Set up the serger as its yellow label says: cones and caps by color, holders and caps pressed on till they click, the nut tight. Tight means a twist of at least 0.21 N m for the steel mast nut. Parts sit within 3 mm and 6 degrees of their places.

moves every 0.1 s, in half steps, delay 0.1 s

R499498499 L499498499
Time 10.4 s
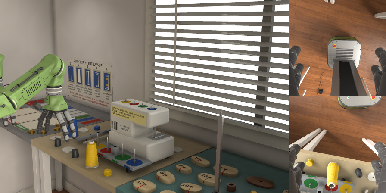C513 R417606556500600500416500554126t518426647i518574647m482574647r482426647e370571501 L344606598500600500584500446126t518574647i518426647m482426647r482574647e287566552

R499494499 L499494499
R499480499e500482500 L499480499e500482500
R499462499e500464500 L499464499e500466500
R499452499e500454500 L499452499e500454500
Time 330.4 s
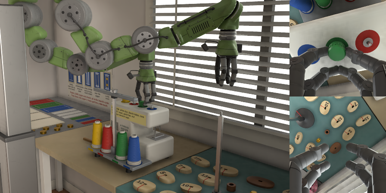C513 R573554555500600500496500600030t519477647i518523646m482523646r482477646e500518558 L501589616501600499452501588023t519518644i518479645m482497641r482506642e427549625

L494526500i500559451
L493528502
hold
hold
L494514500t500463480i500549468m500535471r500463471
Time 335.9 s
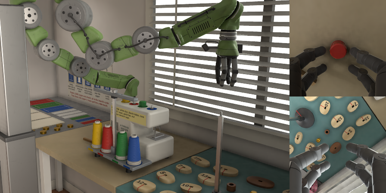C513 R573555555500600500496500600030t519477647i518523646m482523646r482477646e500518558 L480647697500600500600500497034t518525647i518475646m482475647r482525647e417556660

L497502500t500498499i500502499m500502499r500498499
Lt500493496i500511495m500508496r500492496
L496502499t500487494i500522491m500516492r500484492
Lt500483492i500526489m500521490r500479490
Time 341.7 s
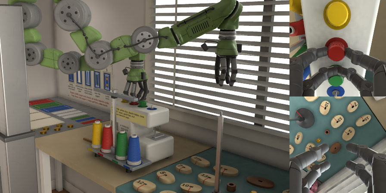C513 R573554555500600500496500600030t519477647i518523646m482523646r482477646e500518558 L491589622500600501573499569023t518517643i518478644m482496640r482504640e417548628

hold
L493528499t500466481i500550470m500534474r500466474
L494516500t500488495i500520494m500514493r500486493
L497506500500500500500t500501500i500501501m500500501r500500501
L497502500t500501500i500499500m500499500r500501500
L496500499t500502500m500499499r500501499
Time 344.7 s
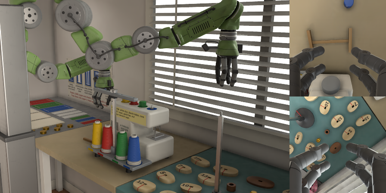C513 R573555555500600500496500600030t519477647i518523646m482523646r482477646e500518558 L445612685500600500573500568046t519531646i518469647m482469646r482531646e382561642

L464564568500498500500
L468564563
L472562553
L476556543
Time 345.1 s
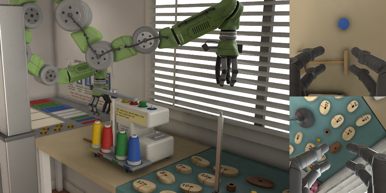C513 R573555555500600500496500600030t519477647i518523646m482523646r482477646e500518558 L438626700499600499573501569046t519531646i518469647m482469646r482531646e383565647

L483546530
L488538522
L492526512503500500500
L495514506
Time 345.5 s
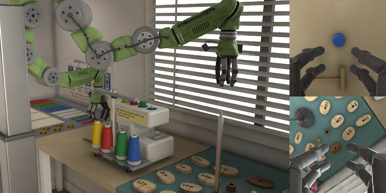C513 R573555555500600500496500600030t519477647i518523646m482523646r482477646e500518558 L435636706499600499573501568046t519531646i518469647m482469646r482531646e384567649

L494506503
hold
hold
hold
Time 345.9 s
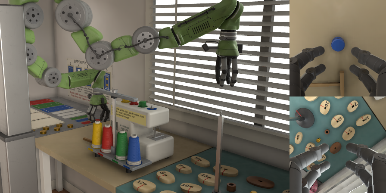C513 R573555555500600500496500600030t519477647i518523646m482523646r482477646e500518558 L435638707499600500573500569046t519531646i518469647m482469646r482531646e384567649

L500512500t500499500i500503500m500503500r500497500
L500524500501498499500t500493499i500512498m500512498r500489498
L499532499t500498500i500504500m500504500r500496500
L499534499t500500501i500499500m500498500r500501500
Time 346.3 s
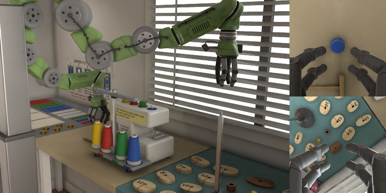C513 R573555555500600500496500600030t519477647i518523646m482523646r482477646e500518558 L435642707500600501572500569035t519527646i518476646m482476646r482524645e384569649

L497528500t500503501r500505501
L497516500
L497506500
hold
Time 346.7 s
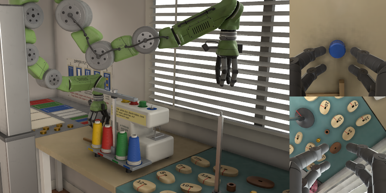C513 R573555555500600500496500600030t519477647i518523646m482523646r482477646e500518558 L435646707500600501572500569042t519529647i518471646m482471646r482529646e384569650

hold
L497502500499502499500t500497500i500502500m500502500r500498500
L496504499t500491500i500508500m500508500r500492500
L496504499t500488500i500511500m500511500r500488500
L497504500t500488500i500511500m500511500r500488500
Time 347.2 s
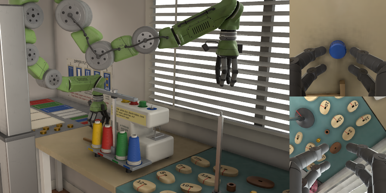C513 R573555555500600500496500600030t519477647i518523646m482523646r482477646e500518558 L435647706500600500573500569033t519524647i518475646m482474646r482525646e384570650

Lt500497500i500506500m500510500r500495500
Lt500501499i500499499m500504500r500495500
Lt500498499i500503499r500499500
L497502500t500488496i500512496m500507497r500490496
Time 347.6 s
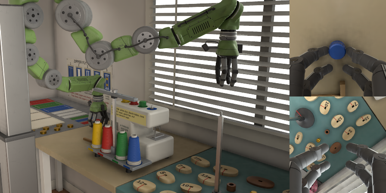C513 R573555555500600500496500600030t519477647i518523646m482523646r482477646e500518558 L435647706500600500573500569028t519521647i518477647m482484646r482516647e384570650

Lt500482494i500522493m500517493r500482492
Lt500478491i500529488m500523488r500476488
L497496500i500530488m500517492r500483492
L497492500t500480492
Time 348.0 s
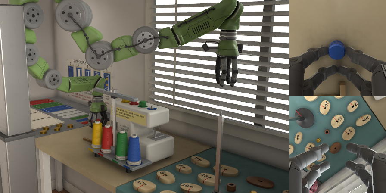C513 R573555555500600500496500600030t519477647i518523646m482523646r482477646e500518558 L435647706500600500573500569024t519518647i518477646m482494642r482505642e384570650

L497484500
L499476499i500529488
L500464497
L505452494
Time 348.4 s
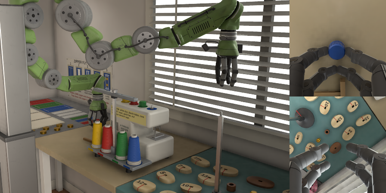C513 R573555555500600500496500600030t519477647i518523646m482523646r482477646e500518558 L435644706500600500573500569024t519518647i518478646m482494642r482505642e384569649

L514440483
L523428472
L533422462
L542420455
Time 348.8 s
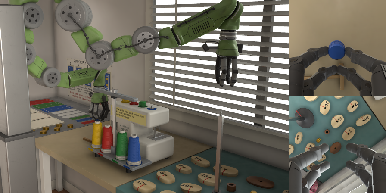C513 R573555555500600500496500600030t519477647i518523646m482523646r482477646e500518558 L439630702501600500573499569024t519518647i518478646m482494642r482505642e384566647

L548422449
L549426445497500500500
L552426442
L553428440
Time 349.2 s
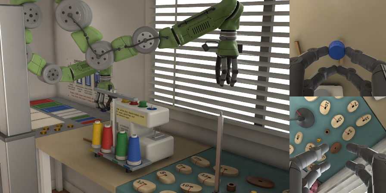C513 R573555555500600500496500600030t519477647i518523646m482523646r482477646e500518558 L450613690500600500573500569024t519518647i518478646m482494642r482505642e388561646

L553434437
L552436436
L553438435
L556442432
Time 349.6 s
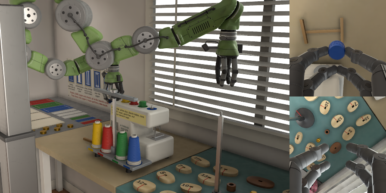C513 R573555555500600500496500600030t519477647i518523646m482523646r482477646e500518558 L462598677500600500573500569024t519518647i518478646m482494642r482505642e395554644

L556446429
L554450428
L553456423
L554460419
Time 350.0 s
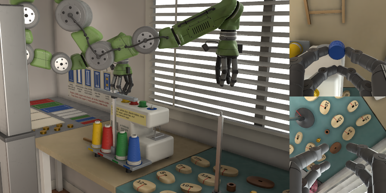C513 R573555555500600500496500600030t519477647i518523646m482523646r482477646e500518558 L475587661500600500573500569024t519518647i518478646m482494642r482505642e405547641

L554464416
L552470415
L550476412
L548480411
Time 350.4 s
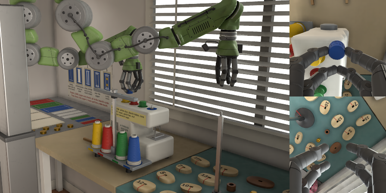C513 R573555555500600500496500600030t519477647i518523646m482523646r482477646e500518558 L488580642500600500573500569024t519518647i518478646m482494642r482505642e416542635

L548484411
L547488409
L545494408
L544500412
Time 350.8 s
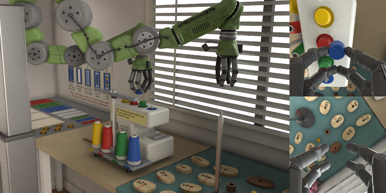C513 R573555555500600500496500600030t519477647i518523646m482523646r482477646e500518558 L499578622500600500573500569024t519518647i518478646m482494642r482505642e427539627

L539504421
L532510431
L524514445
L514516461
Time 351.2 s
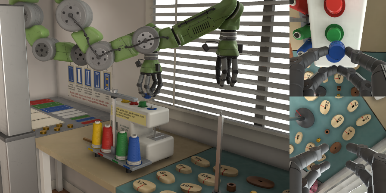C513 R573555555500600500496500600030t519477647i518523646m482523646r482477646e500518558 L508579605499600500573500569024t519518647i518478646m482494642r482505642e434536619

L508514477
L504510487
hold
L497500500
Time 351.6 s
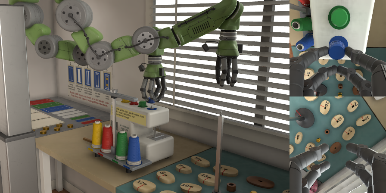C513 R573555555500600500496500600030t519477647i518523646m482523646r482477646e500518558 L510582600500600500573500569024t519518647i518478646m482494642r482505642e436537617

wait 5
L496498502
hold
hold
L497500503t500475488i500536483m500519489r500481489
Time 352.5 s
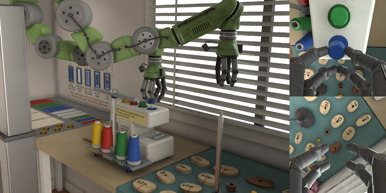C513 R573555555500600500496500600030t519477647i518523646m482523646r482477646e500518558 L510582600500600499573500569024t519518647i518478646m482494642r482505642e436537617

L499504504503500500500t500462477i500552465m500535472r500466473
L497506503t500455467i500559449m500544458r500458459
L497510500t500455466i500559448r500458458
L497516500t500455466i500560448r500458459
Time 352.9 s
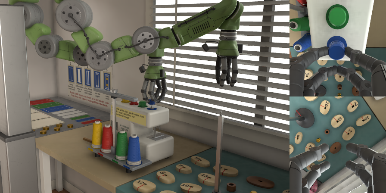C513 R573555555500600500496500600030t519477647i518523646m482523646r482477646e500518558 L511584601500600501573499569023t519516646i518477646m482495642r482503641e436537617

L496516502t500456467
L494514500t499457468i500561447m500544458
L496514502
L494514500
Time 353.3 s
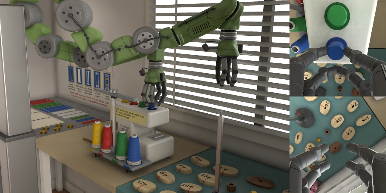C513 R573555555500600500496500600030t519477647i518523646m482523646r482477646e500518558 L511588601500600501573499569023t518516645i518477646m482495642r482503641e436539617

L494514500
L494518500t502457469
L493520502
L493524502i500560450
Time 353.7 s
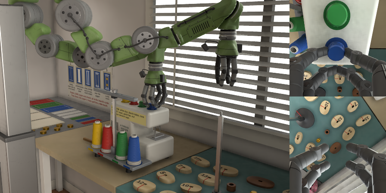C513 R573554555500600500496500600030t519477647i518523646m482523646r482477646e500518558 L511589601501600501573499569023t519516645i518478645m482495642r482503641e436539617

L493526502
L493528502t499456468i500560452
L492528503
L492528503
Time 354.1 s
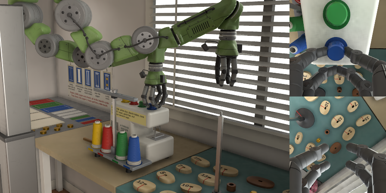C513 R573554555500600500496500600030t519477647i518523646m482523646r482477646e500518558 L511589601501600501573499569023t519516644i518477644m482495642r482503641e436539617

hold
hold
L493514502t500465480i500551469m500536471r500465472
L494504500500500500500t500487495i500521494m500515493r500486493
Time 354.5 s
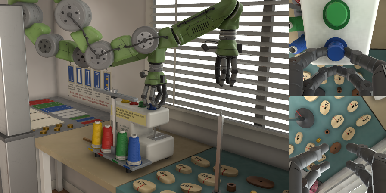C513 R573554555500600500496500600030t519477647i518523646m482523646r482477646e500518558 L511589601500600501573499569023t519516644i518477644m482495642r482503641e437538617

L496502502t500500499i500500501m500500501r500500501
L496500502t500501499i500499500m500499500r500501500
L496498502t500501499i500499500m500499499r500501499
L494494500t500502500i500499500m500499499r500501499
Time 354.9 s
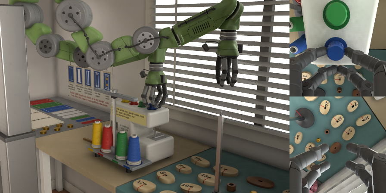C513 R573555555500600500496500600030t519477647i518523646m482523646r482477646e500518558 L511589601500600501572499569028t519518644i518474645m482492643r482506642e436539617

L494486500t500506501i500496500m500493501r500507501
L496476502t500515502i500488501m500480503r500521504
L496466502t500514502m500479503r500523504
L497456503t500508501i500493500m500483502r500519503
